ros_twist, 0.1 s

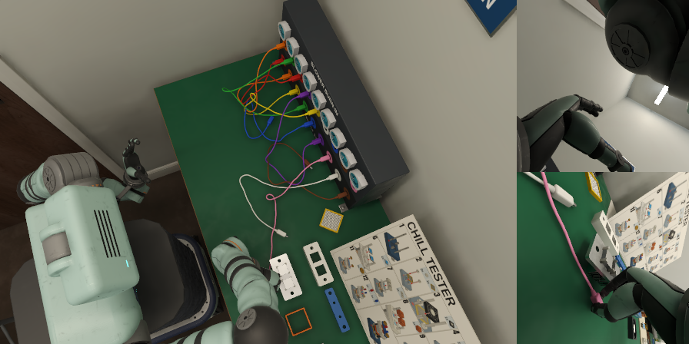R 424 -171 812, -20 -38 -91, 89 -46 0, 1, tips 12 31 104, 13 52 105, 5 37 58. L 238 229 1001, 48 -50 72, -5 -83 -55, 81, tips 13 10 103, 18 -89 104, 3 -90 105. Base. Camera 400 -172 1875, 11 29 -95, 93 -37 0

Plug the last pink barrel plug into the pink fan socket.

right_twist: {linear: {x: 0.000, y: 0.000, z: 0.000}, angular: {x: 0.00, y: 0.00, z: 0.00}}
right_gripper: {position: 0.000}
right_thumb: {thumb_x: 0.000, thumb_y: 0.000, thumb_z: 0.000}
right_index: {index_x: 0.000, index_y: 0.000, index_z: 0.000}
right_middle: {middle_x: 0.000, middle_y: 0.000, middle_z: 0.000}
left_twist: {linear: {x: 0.000, y: 0.000, z: 0.000}, angular: {x: 0.00, y: 0.00, z: 0.00}}
left_gripper: {position: 0.081}
left_thumb: {thumb_x: 0.000, thumb_y: 0.000, thumb_z: 0.000}
left_index: {index_x: 0.000, index_y: 0.000, index_z: 0.000}
left_middle: {middle_x: 0.000, middle_y: 0.000, middle_z: 0.000}
cmd_vel: {linear: {x: 0.000, y: 0.000}, angular: {z: 0.00}}
